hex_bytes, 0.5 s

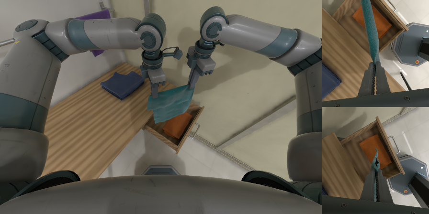R 150 378 401, -2 100 5, 32 6 -95, 6. L -30 379 340, -2 100 5, 32 6 -95, 5. Base. Head 0 54. Camera 1481, 0 82 58, 100 0 0

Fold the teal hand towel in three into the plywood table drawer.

A3774E87679F7E949DF79AA59D48447997E3487F74800800800800800
